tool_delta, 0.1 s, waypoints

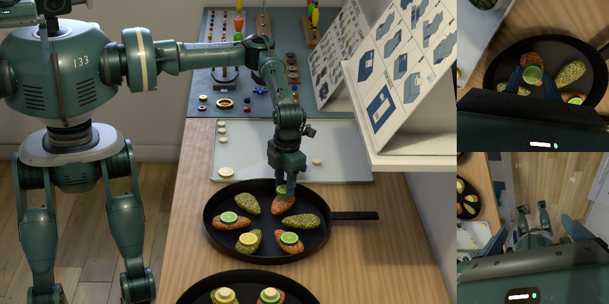R -443 539 1234, 0 100 0, -97 0 -24, 110. L 139 956 1353, 0 100 -1, 47 -1 -88, 40. Base. Camera 1014, 0 53 85, 100 1 0

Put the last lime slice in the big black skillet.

R500499501 L500500506500500501498 B500500500
